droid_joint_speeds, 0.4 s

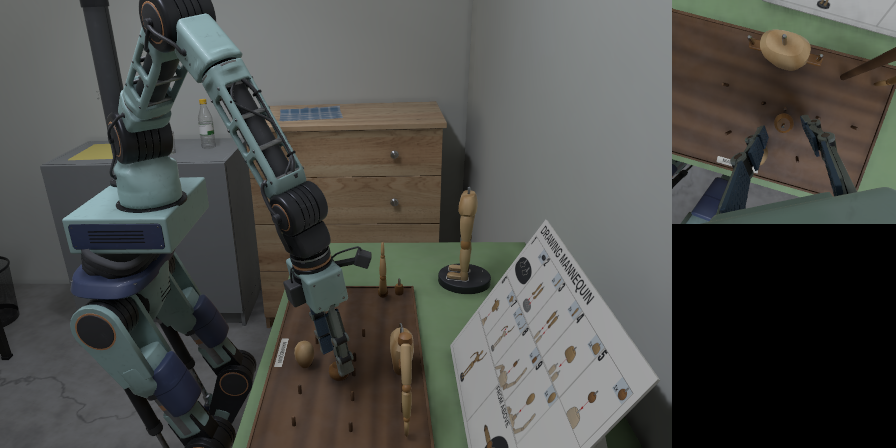R joints 49 45 10 101 5 31 -77, 448 -306 63, 15 9 -99, 51 -86 0, 59. Torso joints 385. Base. Camera 531 -1087 630, -8 92 -38, 100 7 -4

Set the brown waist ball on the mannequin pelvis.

[-0.01, 0.13, 0.01, -0.02, 0.00, -0.13, -0.01, 0.57, 0.000, 0.000, 0.000, 0.000]
